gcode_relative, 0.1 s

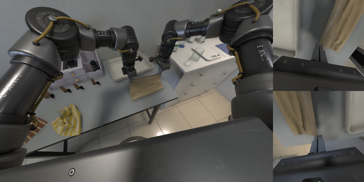R 580 -278 75, 1 0 -100, 97 24 1, 2. L 544 -51 85, 0 0 -100, -97 -24 0, 2. Base. Head -11 55. Camera 121 -14 562, 56 -11 -82, -19 -98 0

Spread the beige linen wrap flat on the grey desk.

T1 G91 G1 X-7.2 Y-1.0 Z5.9 A0.0 B0.0 C0.0 S3.3
T2 G91 G1 X-8.3 Y-0.8 Z7.4 A0.2 B-0.1 C0.0 S1.1
